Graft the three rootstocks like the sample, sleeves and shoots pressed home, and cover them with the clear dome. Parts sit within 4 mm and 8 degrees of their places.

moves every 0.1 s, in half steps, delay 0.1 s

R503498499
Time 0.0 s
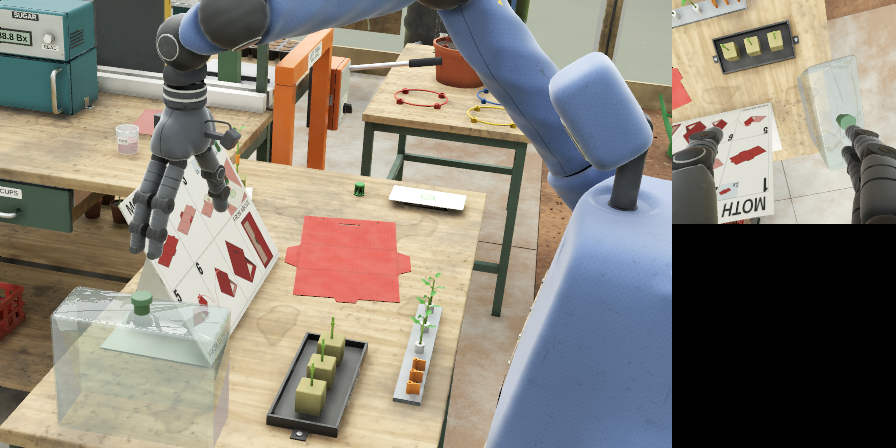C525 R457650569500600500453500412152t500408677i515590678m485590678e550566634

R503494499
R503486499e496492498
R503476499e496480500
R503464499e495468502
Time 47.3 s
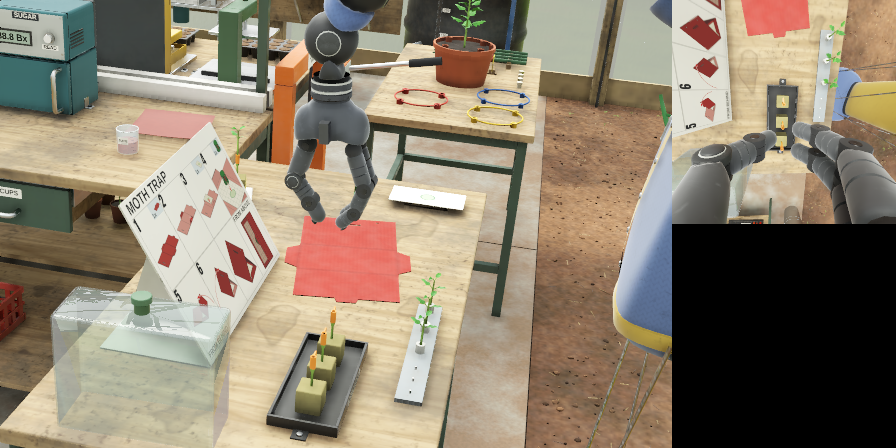C525 R510650582507600497598493479019t500479677i515520678m485520678e562503658

B526481573
B526482574
B524483568
B522484561
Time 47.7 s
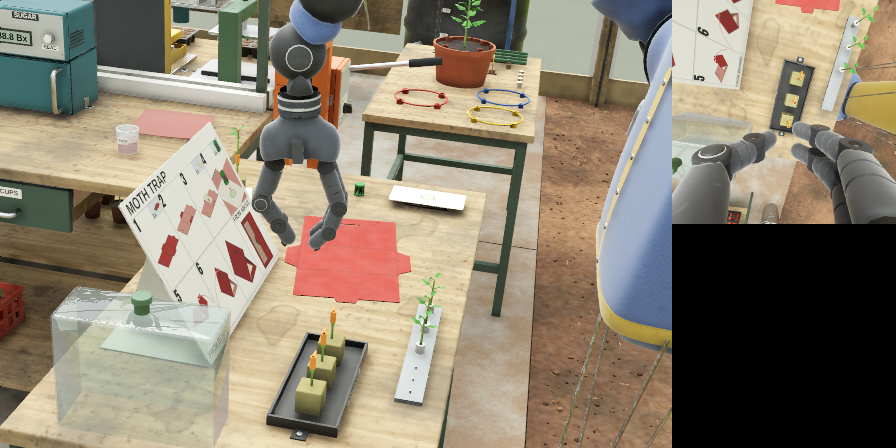C525 R499650562508600499600492499019t500479677i515520678m485520678e536502646

B518487550
B512491535
B506496517
hold
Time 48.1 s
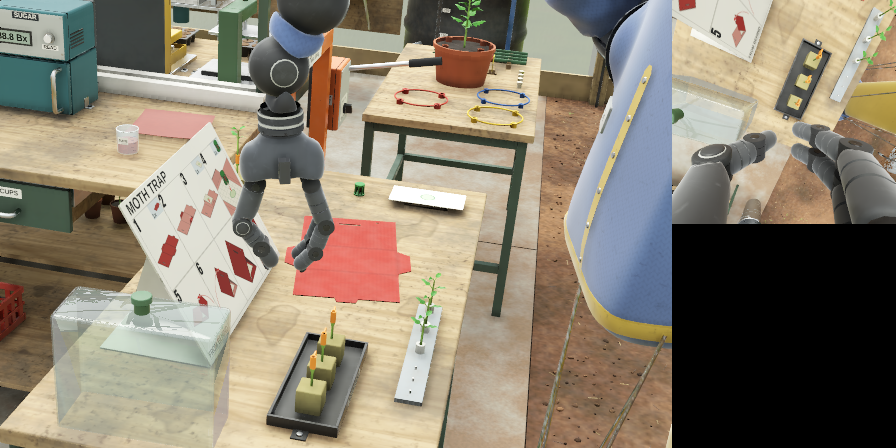C525 R495650546508600500599492514019t500479677i515520678m485520678e519502635

hold
hold
R498500499
hold
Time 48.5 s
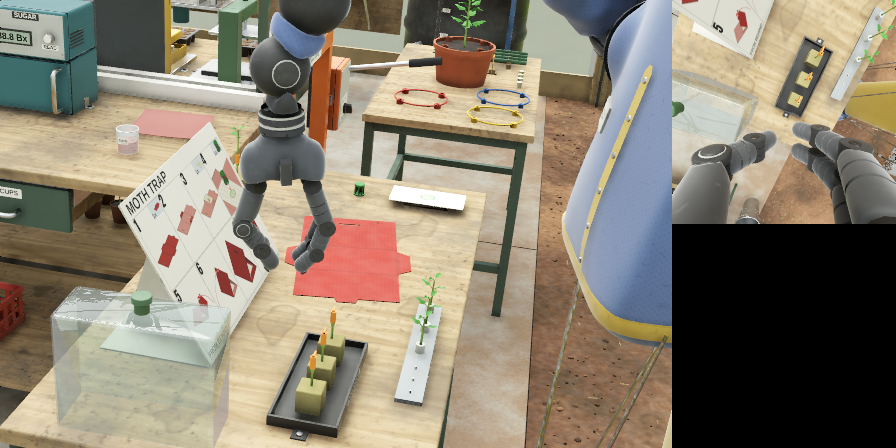C525 R495649545507600500599493515019t500479677i515520678m485520678e518502634

hold
hold
hold
R503498504502504501500t500497500i500503500m500503500
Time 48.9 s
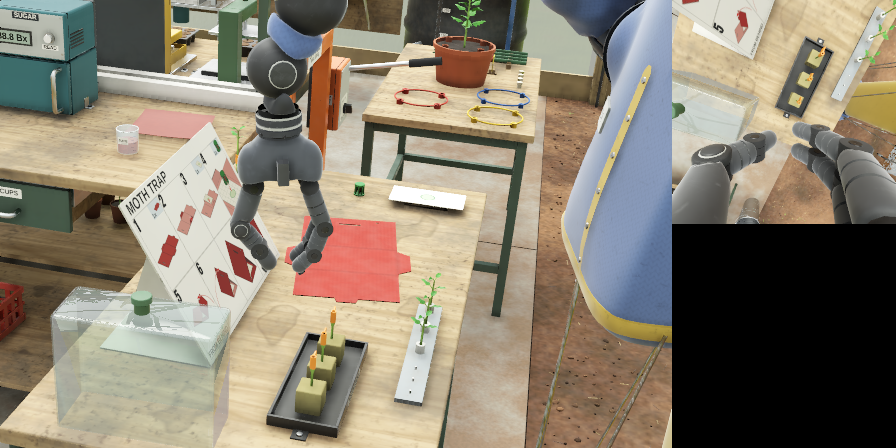C525 R495650545508600500599492515019t500479677i515520678m485520678e517502634

R503498513506510501500
R505498534513522500500t500497500i500503500
R509498558522536500500
R513498581530552499500e504494493
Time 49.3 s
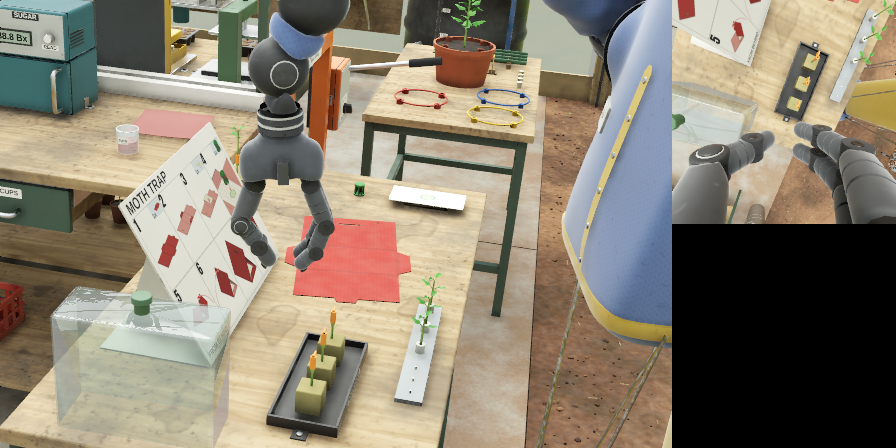C525 R495650549508600504599492507024t500476677i515522678m485523678e518502634

R517500596536562496500e501498489
R521500600539566490500e495508493
R525500602539568486500e487518500
R527498601537568481500
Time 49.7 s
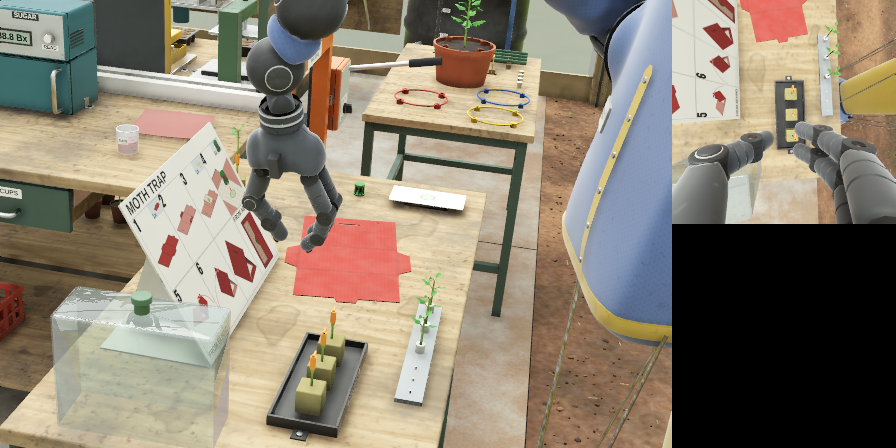C525 R498650568516596522593492464025t500476677i515523678m485523678e518501634

R530500600536566478500
R537502599534568472500
R538500598529568470500e476550560
R545502597524566465500e479554581
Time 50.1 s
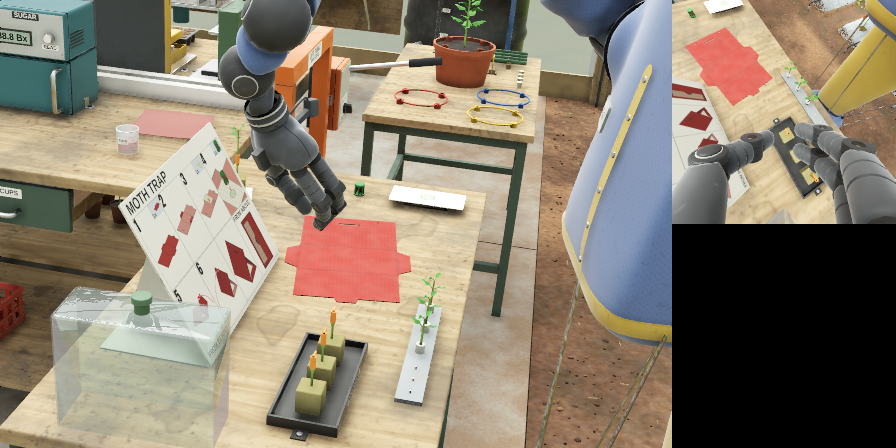C525 R505650590543585530564494424025t500476677i515523678m485523678e514508643

R549502594521566463500e484562602
R551502589516562463500e493566620
R552502583511560465500e507558624
R552500574506554467500e517558630
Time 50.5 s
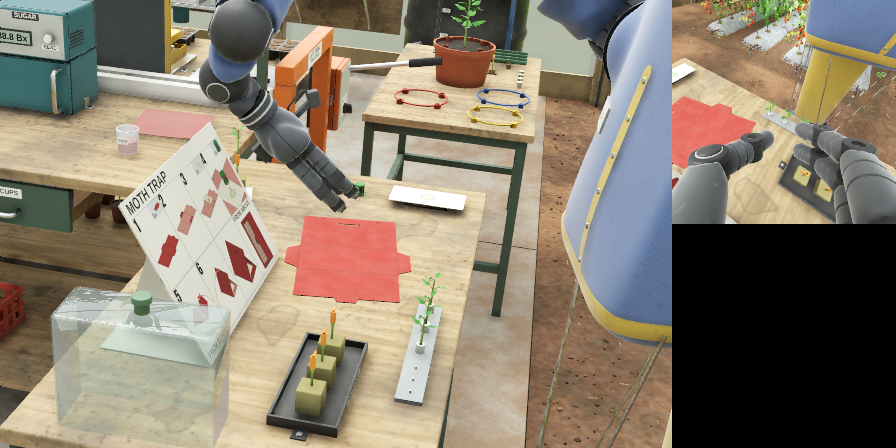C525 R515650609572568513522496402025t500476677i515523678m485523678e512519666

R550502566502548470500e527562633
R545502557500544473500
R544504551497540474500
R544510547496536478500
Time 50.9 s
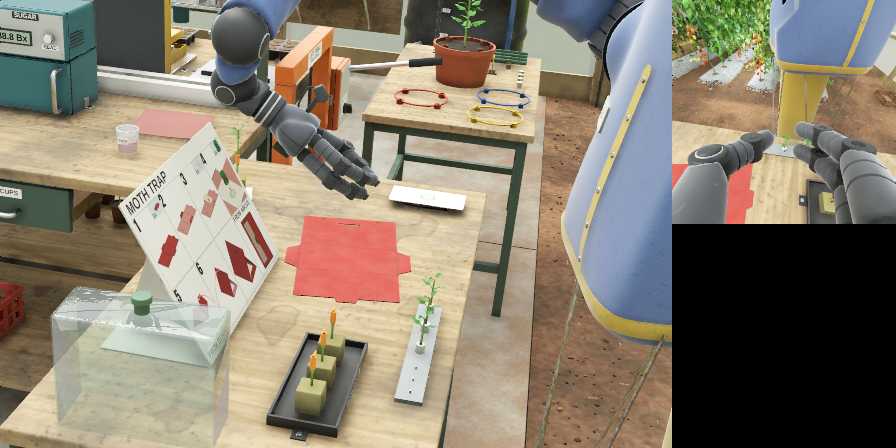C525 R525650623585551486485498401025t500476677i515523678m485523678e519532696

R544514542495534479500
R545516540495534479500
R546524541492534480500
R547532540491534482500
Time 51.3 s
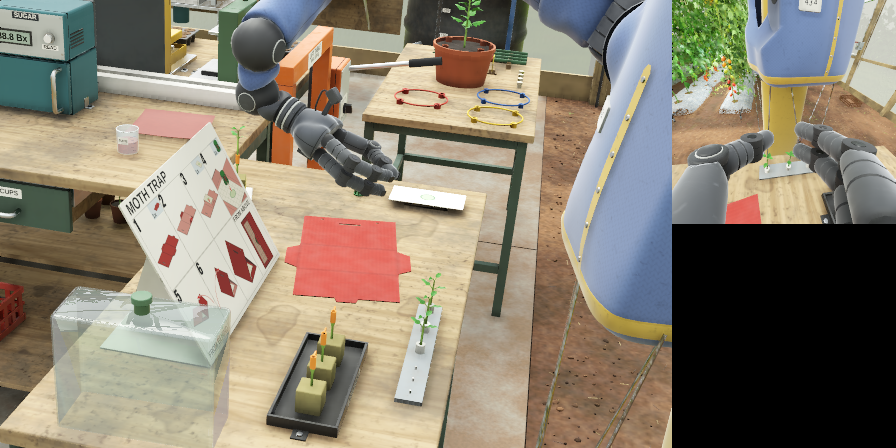C525 R534653632585537462460499408025t500476677i515523678m485523678e533549723

R545538539491534482500e593578596
R545546536490532484500
R541556530491528487500
R532568521494520490500
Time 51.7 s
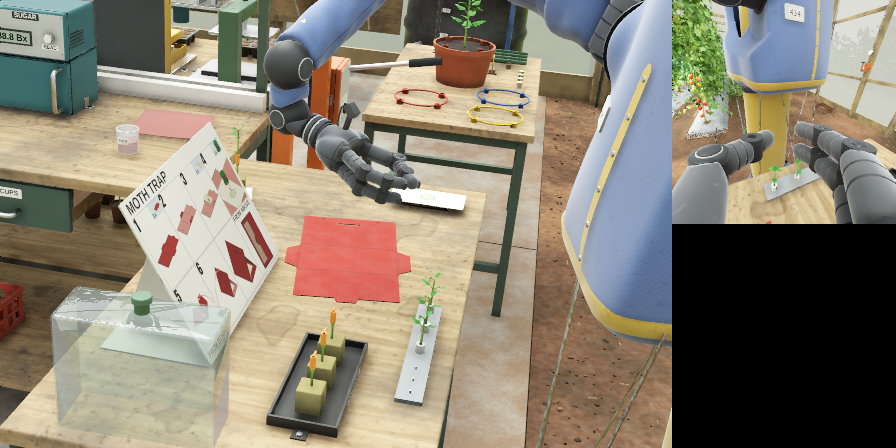C525 R543661640577523441439499420025t500476677i515523678m485523678e553566745

R517574511496510496500e511570510
R506574501e487570498
R502574496e480570490
R502574496e473556482
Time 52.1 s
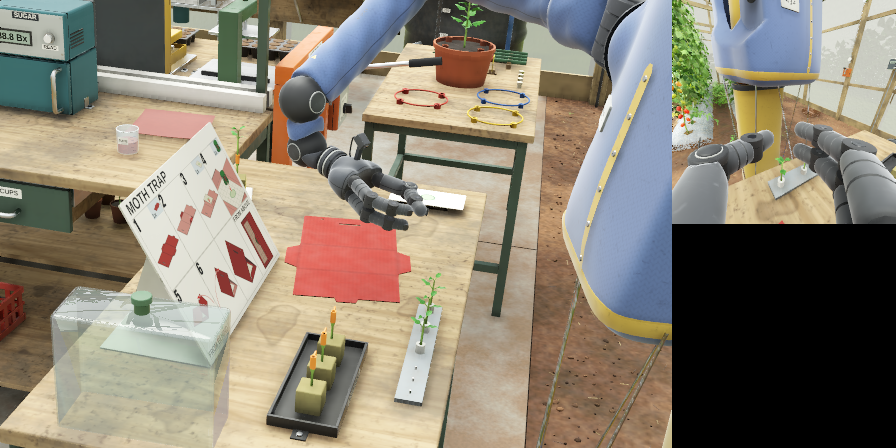C525 R546678643573516433432500426025t500476677i515523678m485523678e558586749

R504576497502498501500e463546475
R504574497e467550477
R504574497e475554478
R503570499
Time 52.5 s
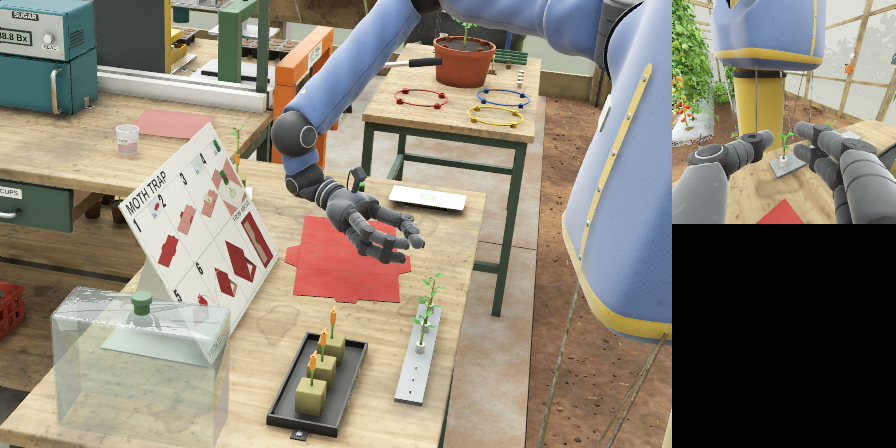C525 R547692643573516434433500426025t500476677i515523678m485523678e553594746

R504560497
R502546496
R501526498
R503512499
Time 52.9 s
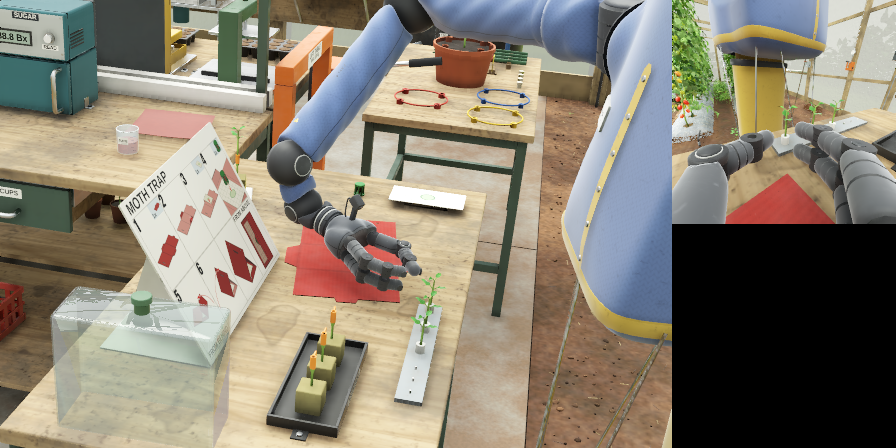C525 R546706643573516434433500426025t500476677i515523678m485523678e548602742

hold
hold
hold
R503498495
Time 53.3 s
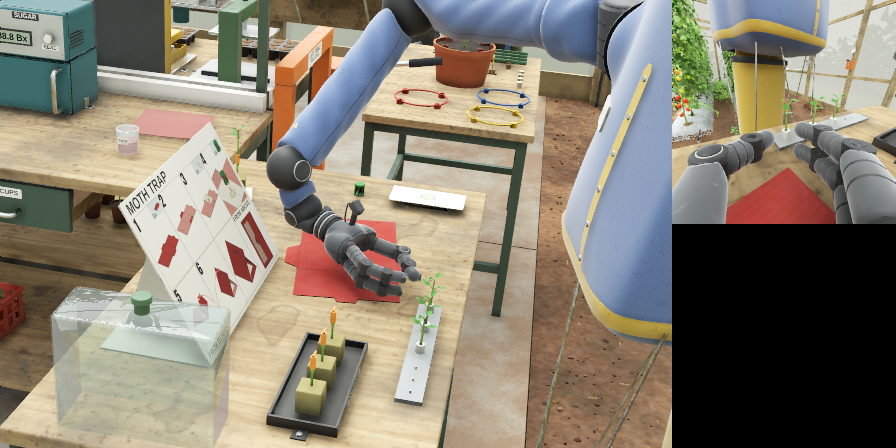C525 R547707643573517434433500426025t500476677i515523678m485523678e548603742

R504498493
R511496488
R519496480
R527496473
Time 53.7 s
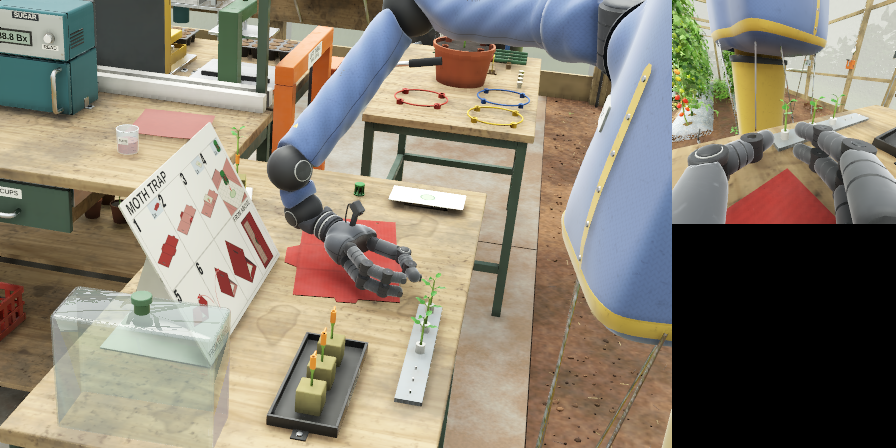C525 R547707642573517434433500426025t500476677i515523678m485523678e549603742

R532496467500498500500t500504500i500496500m500496500
R533496465t500505500i500495500m500495500
R532496467t500505500
R530496472t500501500i500499500m500499500
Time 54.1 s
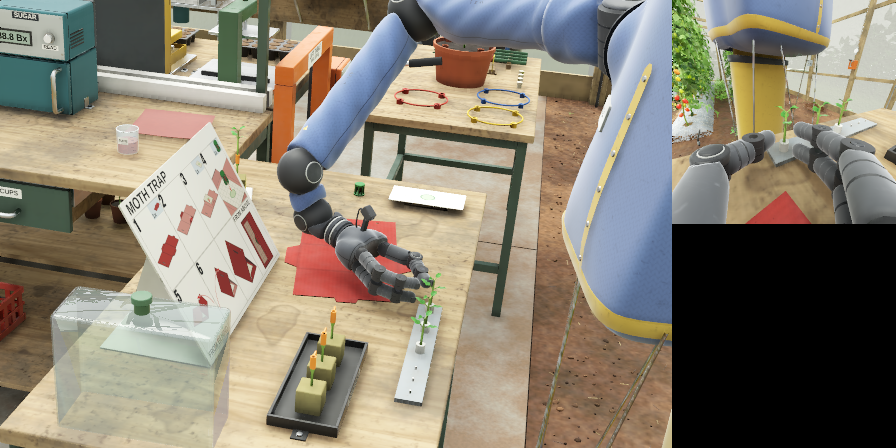C525 R553707636574517435434500425020t500478677i515521678m485521678e551606744

R522496478500500500500t500504499i500497499m500497499
R514498485t500502500i500498500m500498500
R507498490t500503499
Rt500503499i500498500m500498500
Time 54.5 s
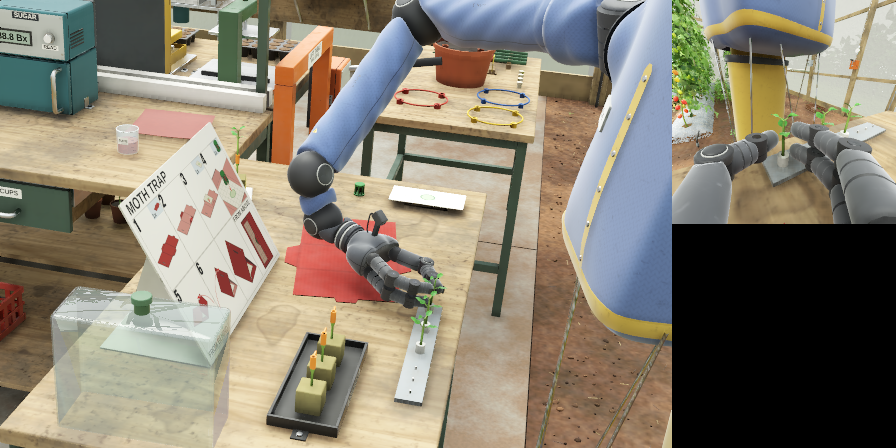C525 R558707632574517435434500425012t500482676i515517678m485517678e554608745

Rt500499500i500499500m500499500
Rt500503501i500497500m500496500
Rt500503501i500496500m500496500
Ri500496500m500496500
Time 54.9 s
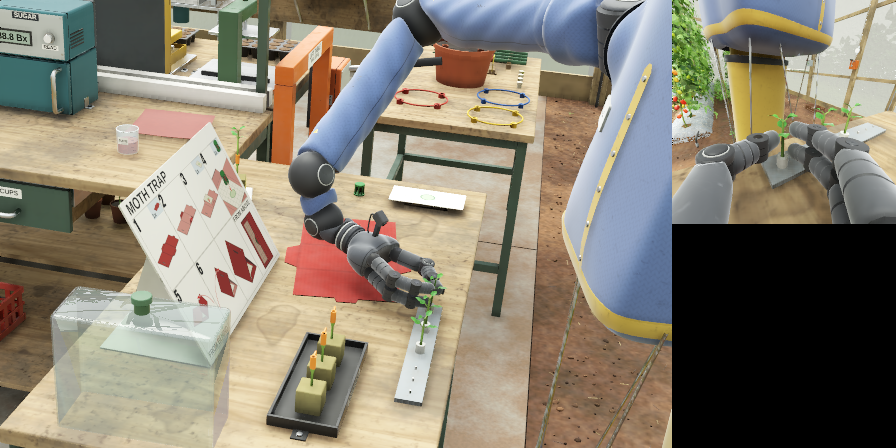C525 R558707632574517435434500425009t500484676i515515678m485515678e554608745

Rt500505500i500496500m500495500
Rt500505500i500496500m500496500
Rt500505500i500496500m500495500
Rt500501499i500499499m500499499
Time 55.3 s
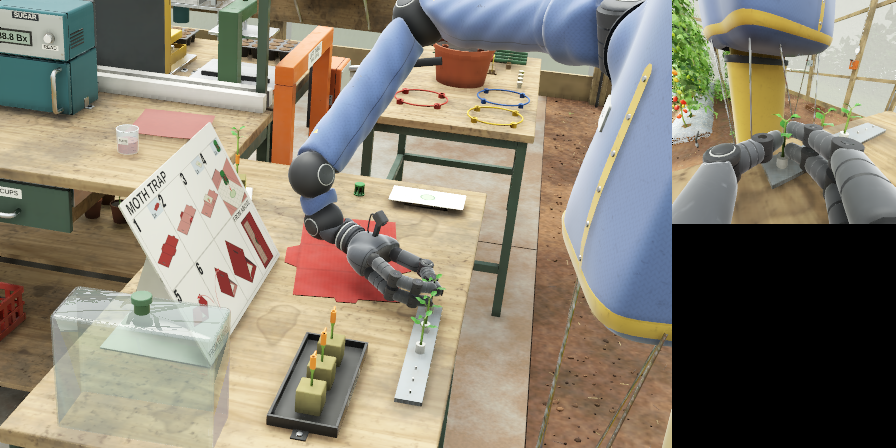C525 R558707632574517435434500425001t500488677i515512678m485511678e554608745

Rt500504497i500497498m500497498
hold
R504496497t500505498i500497499
R504492497
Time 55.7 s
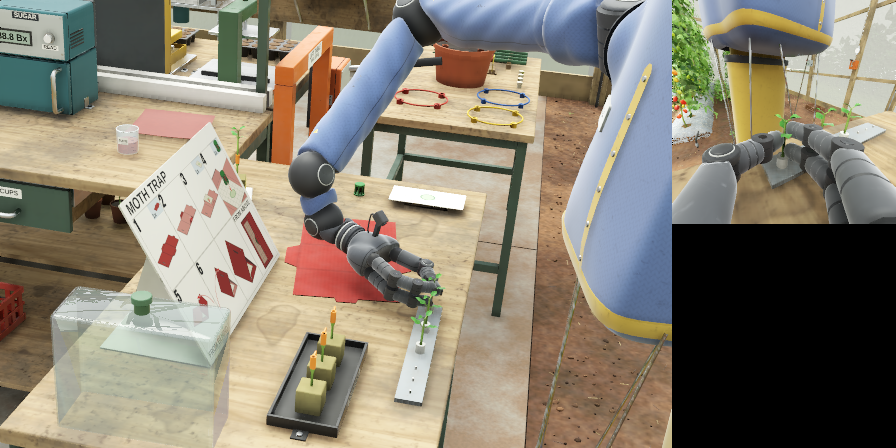C525 R558707632574517435434500425000t500489676i515511677m485511678e554608745

R502482496
R501472498
R501468498e502478505
R503470499
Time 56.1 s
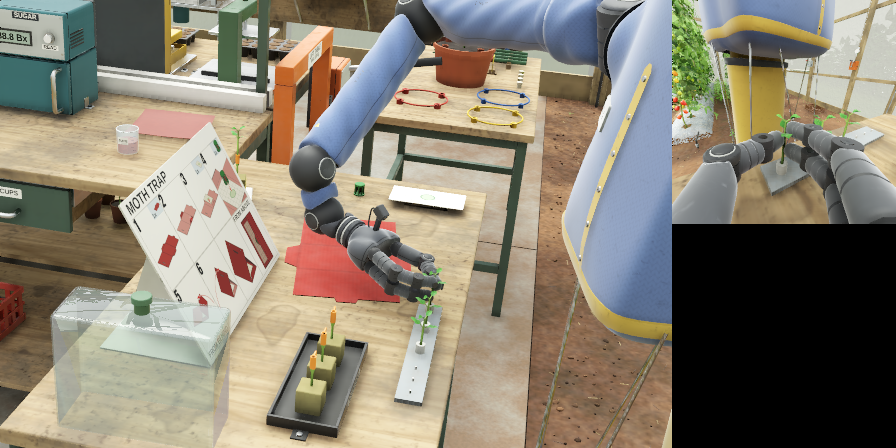C525 R558703632574517435434500425000t500489676i515511678m485511678e555607746

R502478496
R502486496
hold
hold
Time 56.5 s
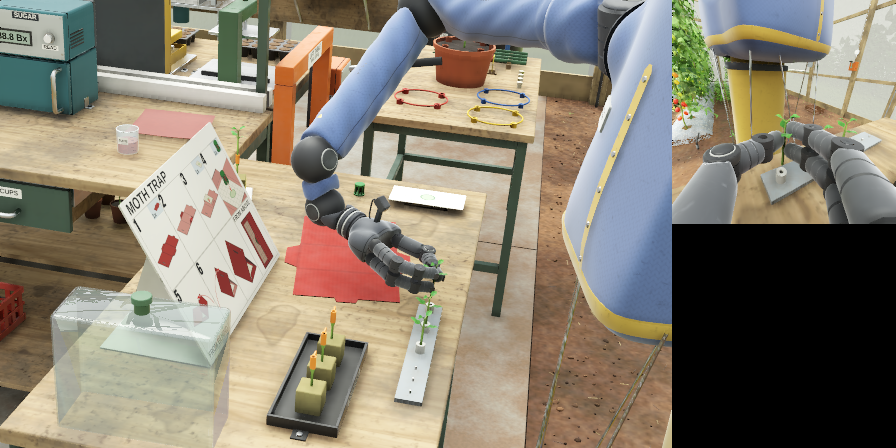C525 R558699632574517435434500425000t500489676i515511678m485511678e556604747

hold
R503492499
R502482496
R496462489500502500500
R490442479500506500500
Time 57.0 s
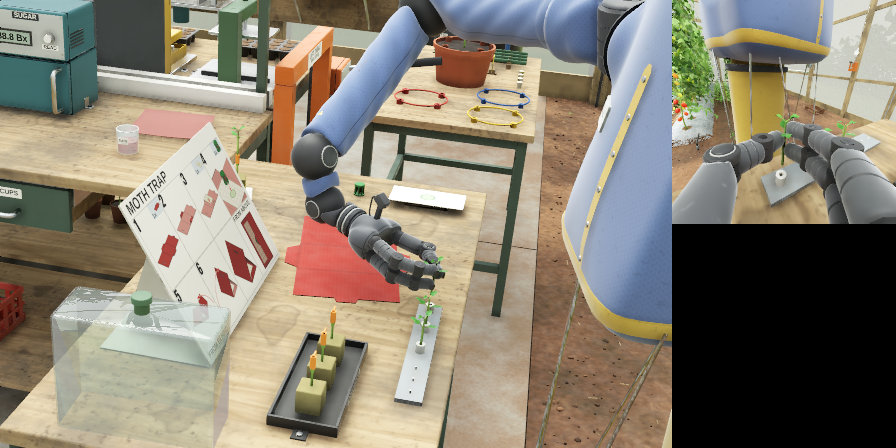C525 R558697631574517435434500425000t500489676i515511678m485511678e557604748

R476426459500512500500
R464424439500516500500
R450438421500520500500e526512511
R443458408498526499500e517526506
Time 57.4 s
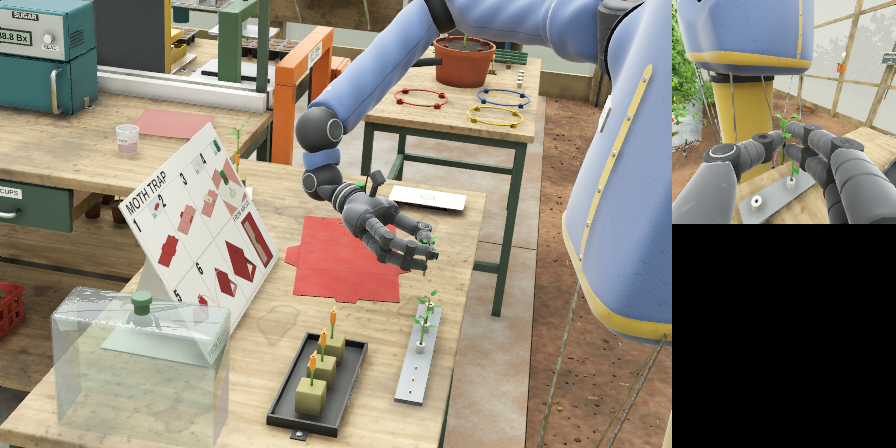C525 R551683622568518429428500431000t500489676i515511678m485511678e563603752

R439478404498528499500e512538499
R440492402498530499500e505550494
R440498402498530499500e501552489
R440500402498530499500e494548486
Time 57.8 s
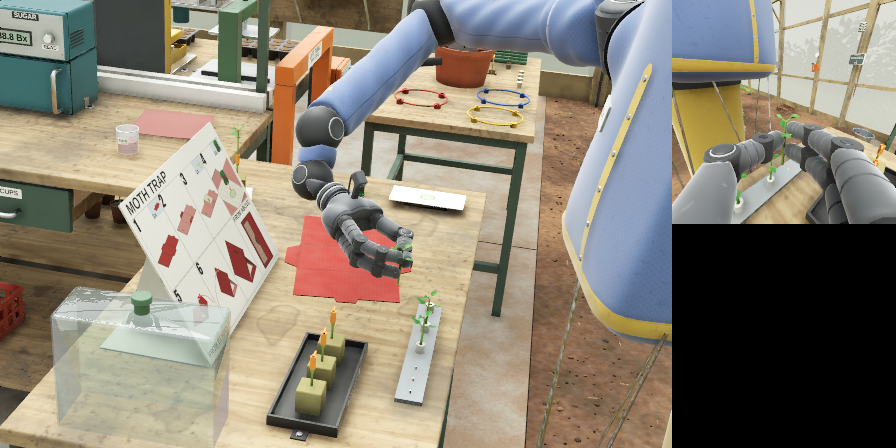C525 R538679602555517418417500444000t500489676i515511678m485511678e564609751

R439500404500530500500
R440500402500530500500
R440500402500530500500
R441502400499530502500e478552469
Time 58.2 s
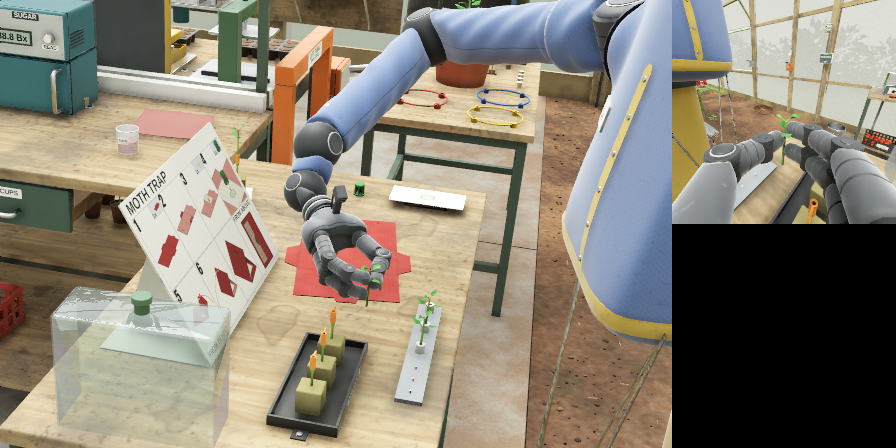C525 R525679582539517410408501460000t500489676i515511678m485511678e559619746

R440504402499530502500e474546467
R444504407500530500500e473544464
R450502417500526500500
R462500434500520500500
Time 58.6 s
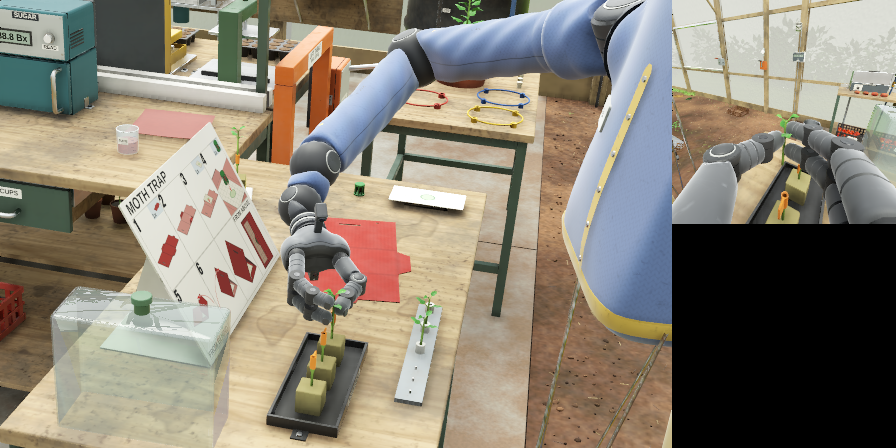C525 R512679563521517404402500478000t500489676i515511678m485511678e552628738

R476500459500514500500
R491500478
R498502490
R501500494499502502500
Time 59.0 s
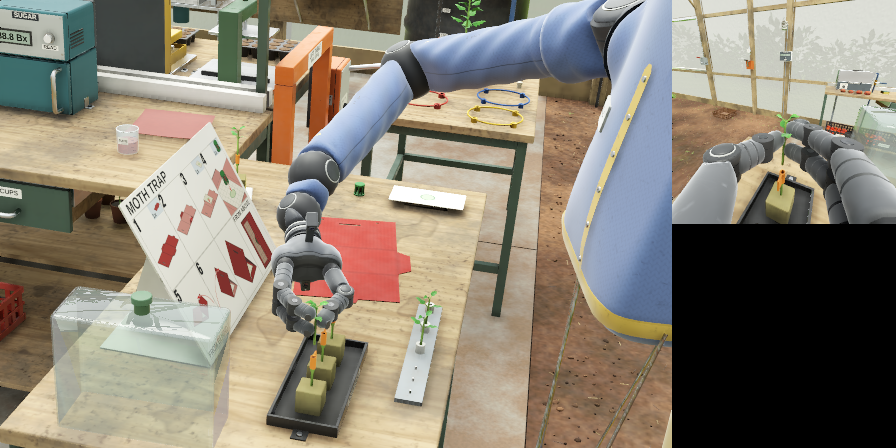C525 R507680555514517402401501486000t500489676i515511678m485511678e549634733

hold
hold
R503500499
R503504499
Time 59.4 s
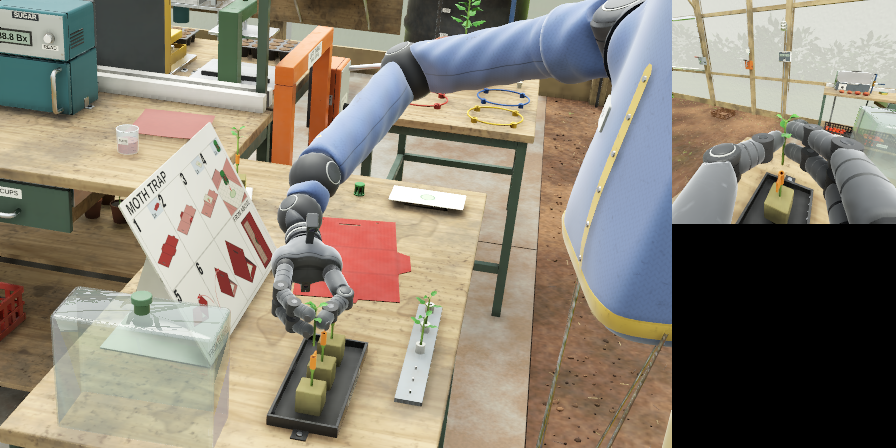C525 R507680555513517402401500486000t500489676i515511678m485511678e549634733

R504510502
R504514502502500501500
R502512501
R502506496
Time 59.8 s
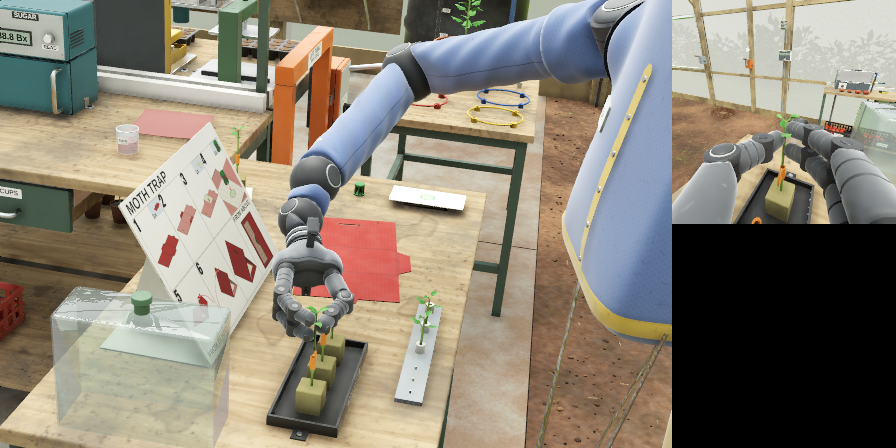C525 R507682556513517402401500486000t500489676i515511678m485511678e550635733

R503506495
R504506493
R502504492
R502502492
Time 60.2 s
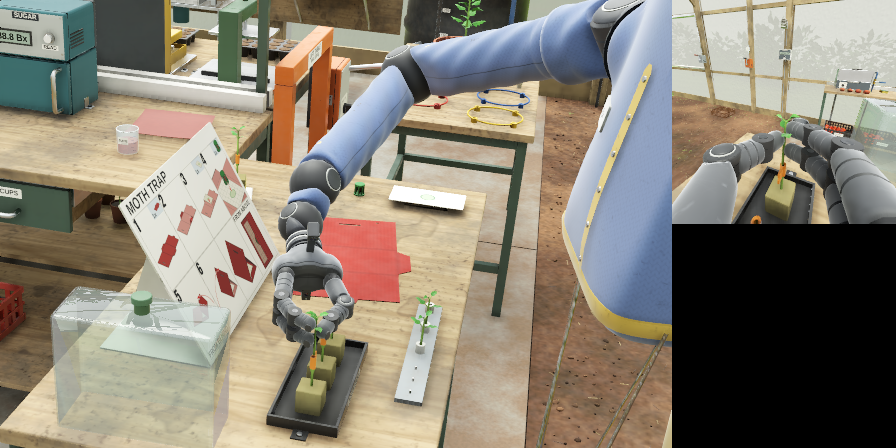C525 R507684555513517402401500486000t500489676i515511678m485511678e550636732

R502502496
R501504498
hold
R504502497
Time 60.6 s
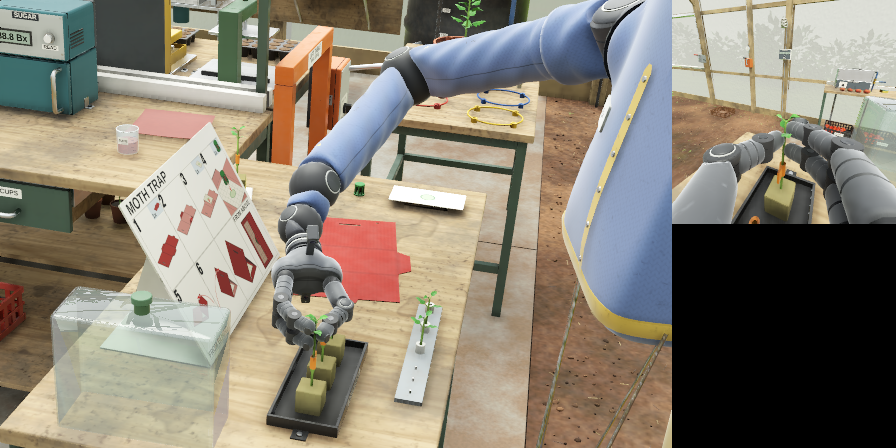C525 R507685555513517402401500486000t500489676i515511678m485511678e549636732

hold
hold
hold
R501500498
R501502498
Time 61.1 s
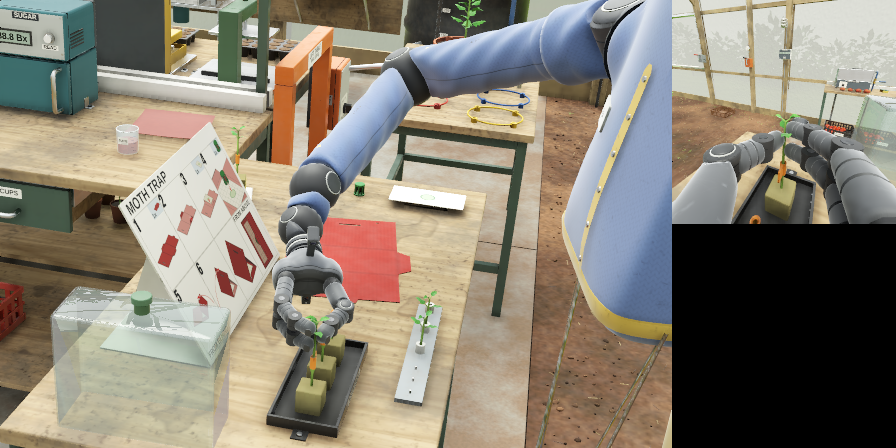C525 R508685555513517402401500486000t500489676i515511678m485511678e549637732

R501506498
R503508499e499498502
R503506499
R503504499
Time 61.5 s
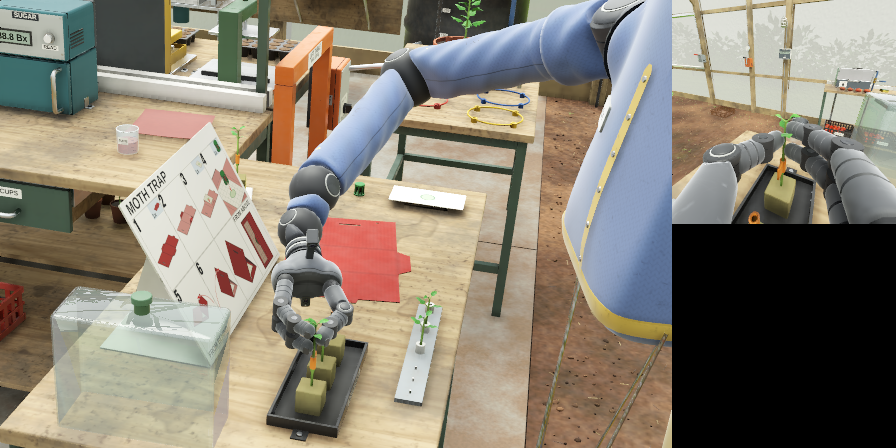C525 R507687555513517402401500486000t500489676i515511678m485511678e549637731

hold
R502502496
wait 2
R504500497t500503499m500497499
Rt500501500i500499500m500499500
R502498496t500499500i500501500m500501500
Rt500498500i500502500m500502500
Rt500497500i500504500m500504500
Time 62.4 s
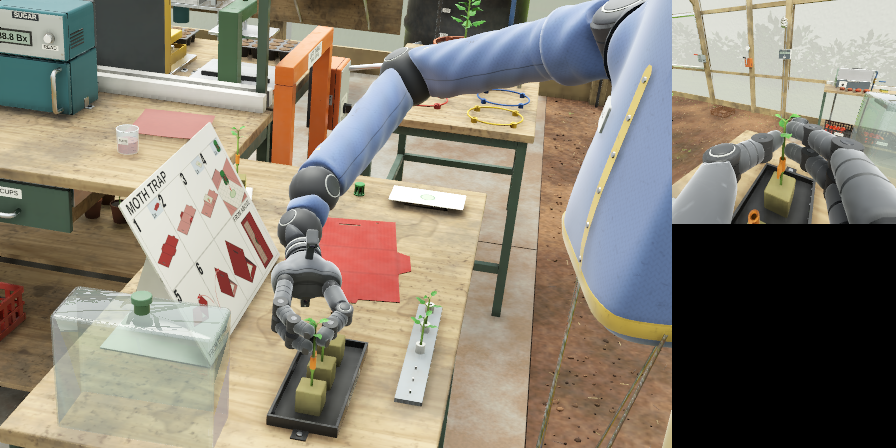C525 R507687555513517402401500487002t500488677i515511678m485512678e549637732

Rt500496500i500505500m500505500
Rt500487499i500512500m500512500
R503498499m500510500
R501498503t500491500
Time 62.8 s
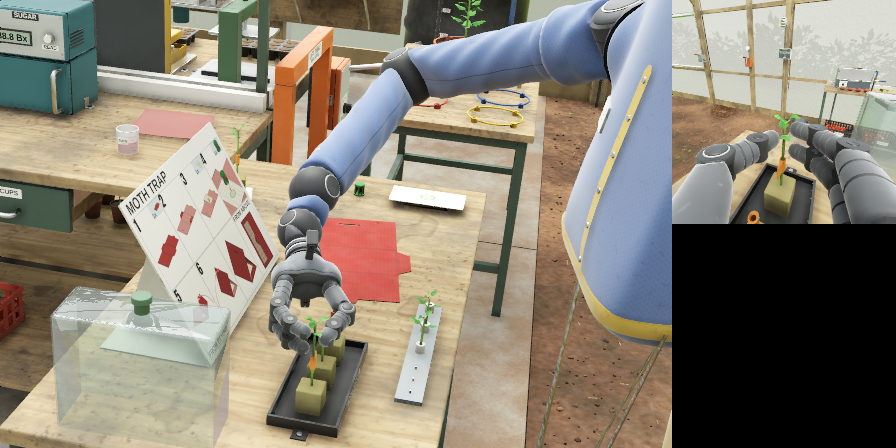C525 R507687555513517402401500486017t500480676i515519678m485519678e549637731

R496498512
R488496528
R484496546
R484496562500496500500
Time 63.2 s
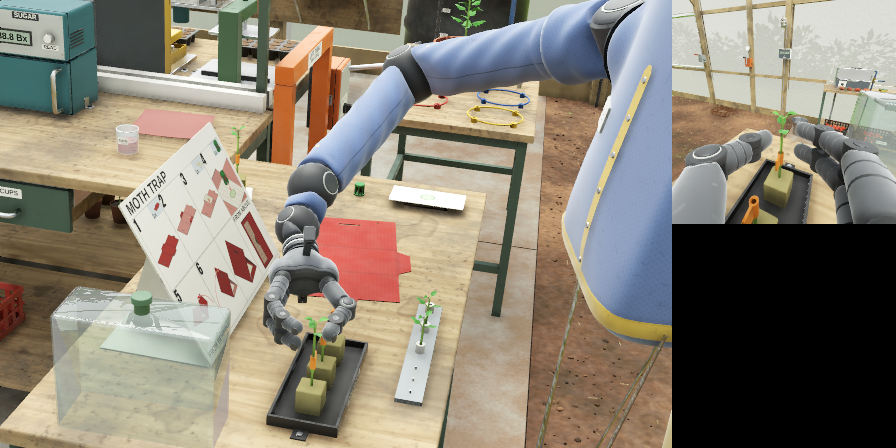C525 R505686559513517402401500487028t500474677i515524678m485524678e550636733

R492496572500492500500e522464531
R512496578500484500500t500504499i500498500m500498500e520456532
R535498581500476500500t500502500i500499500m500499500e519456530
R553498585500470500500t500503499i500498500m500498500e515452528
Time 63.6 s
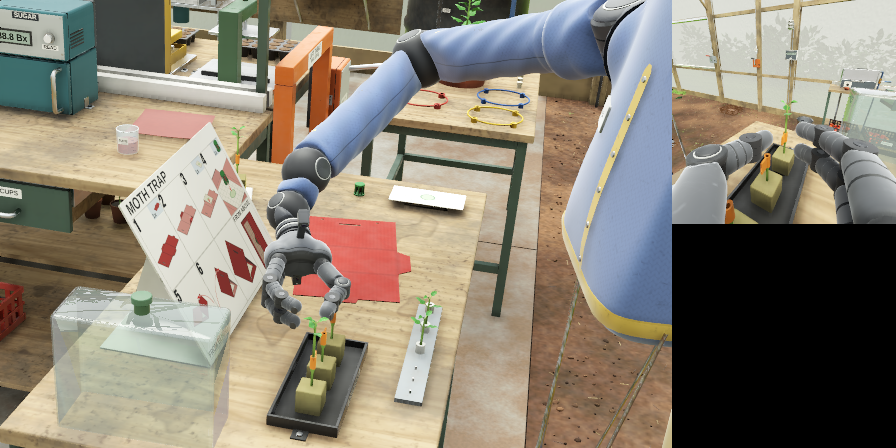C525 R506686575521517404402500479026t500475676i515524678m485524678e555629739

R562496590500466500500t500499500i500501500m500501500
R567498590500464500500t500499500i500500501m500499500
R568498591500462500500
R571502590500462500500i500499500e480440503
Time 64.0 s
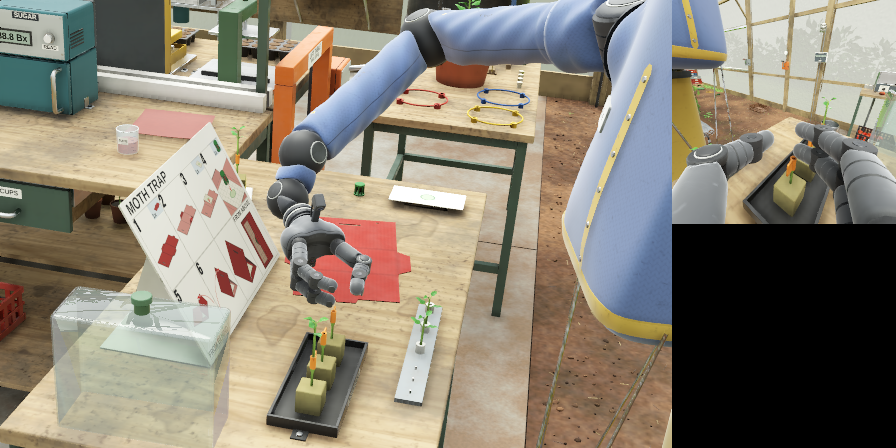C525 R519686594541517410409499458026t500475676i515524678m485523678e559619745

R569508589503462499500
R569526589503460499500
R566544587502462501500m500501500
R557558574500466500500e425456453
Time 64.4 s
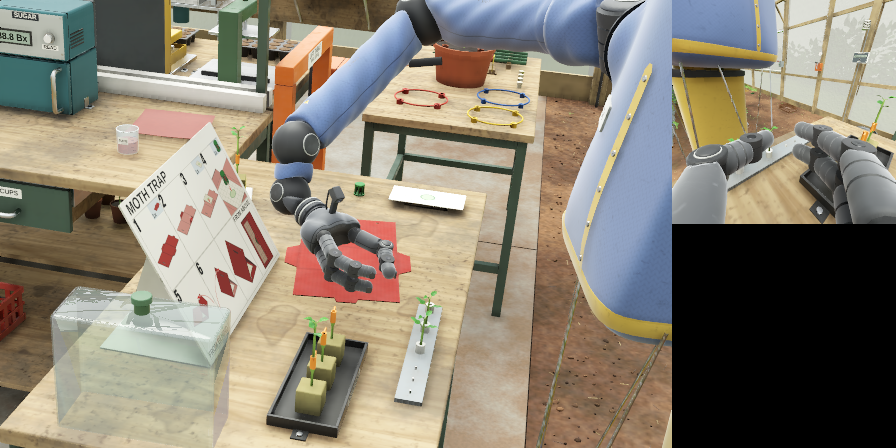C525 R534690614562517423422500437025t500475676i515523678m485522678e555608746

R547564557501472498500e422468445
R531560536503480499500
R518552518502488501500
R509532505
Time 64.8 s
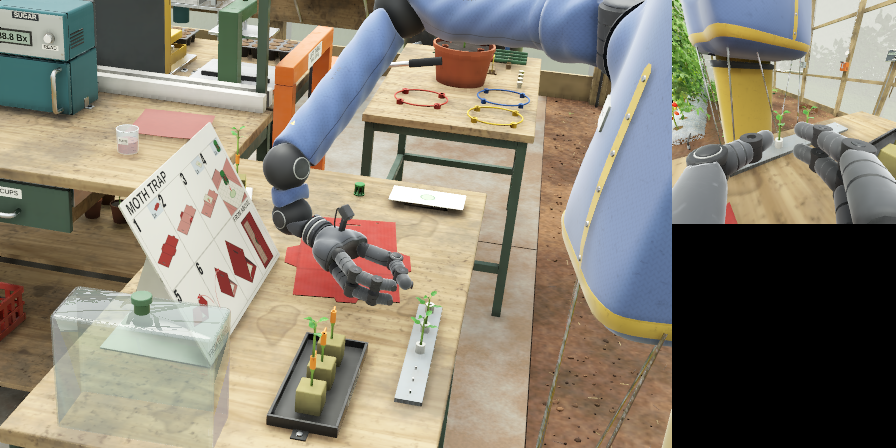C525 R541703625573516433432500426025t500475676i515523678m485523678e544603738

R505516498502496501500
R504504497
hold
hold
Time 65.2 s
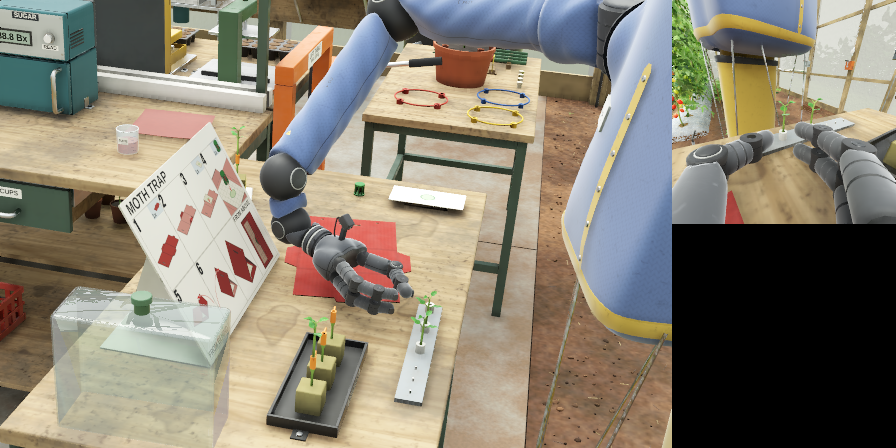C525 R542706625574517435434500425025t500475676i515523678m485523678e540604735

hold
R504498496
R507498495
R513498488
R520496483
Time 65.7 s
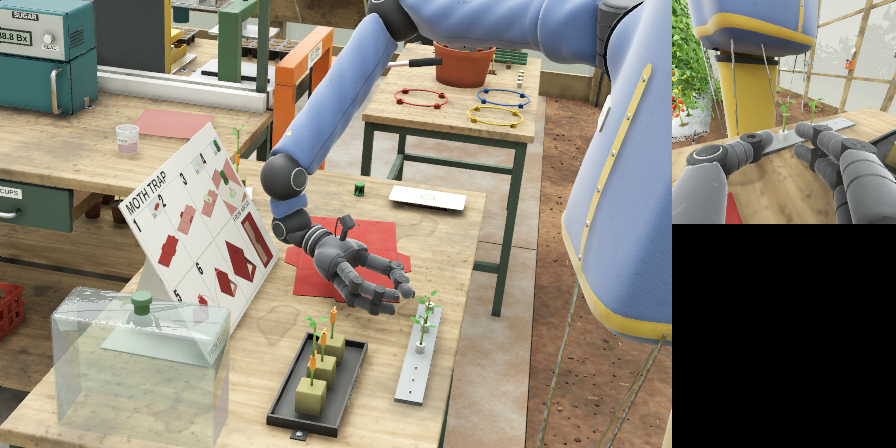C525 R543707625574517435434500425025t500475676i515523678m485523678e540604735

R528498476
R532498472t500503500i500496500m500496500
R534498468t500504500i500495500
R534498468m500496500
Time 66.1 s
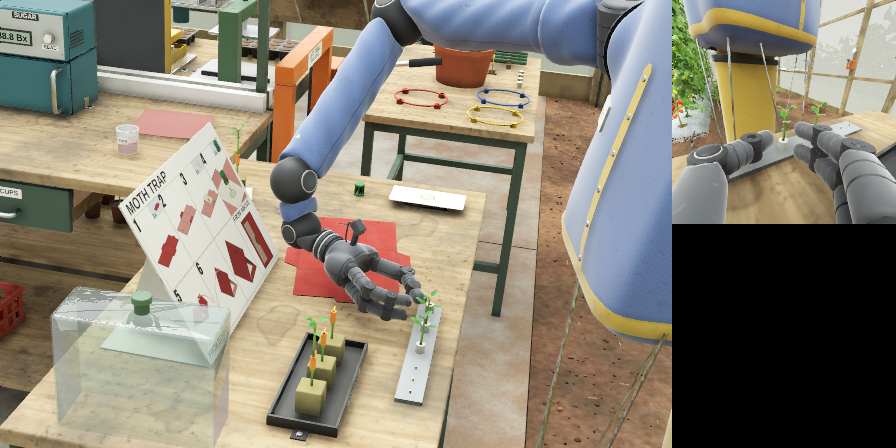C525 R548706620574517435434500425023t500476676i515521678m485522678e543607737

R531498473t500504500i500496500m500496500
R524498479t500501500i500499500m500499500
R516496486t500503499i500497499m500497499
R509498491t500501500i500499500m500499500e500496500
